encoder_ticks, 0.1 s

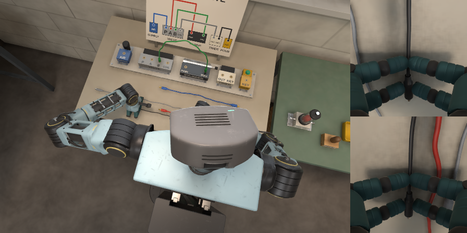R joints 27 14 -75 100 30 -93 75, 292 16 4, -1 1 -100, 100 0 -1, 0, tips 19 -6 109, 19 8 109, -19 12 108, -19 -11 108. L joints -18 66 -21 118 48 -69 36, 296 338 4, 0 0 -100, -100 1 0, 0, tips 19 6 109, 19 -8 109, -19 -12 109, -19 12 109. Torso joints 805. Base. Camera -9 57 1136, 27 6 -96, 24 -97 0
2356,2212,1191,3184,2391,995,2906,0,19,-6,109,19,8,109,-19,12,108,-19,-11,108,1843,2804,1806,3388,2598,1262,2456,0,19,6,109,19,-8,109,-19,-12,109,-19,12,109,805,0,0,2048

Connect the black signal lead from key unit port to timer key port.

2362,2211,1200,3210,2400,966,2912,0,19,-3,107,19,3,106,-19,9,106,-19,-8,106,1832,2832,1827,3415,2620,1255,2468,0,19,4,107,19,-4,106,-19,-8,107,-19,8,107,805,0,0,2048
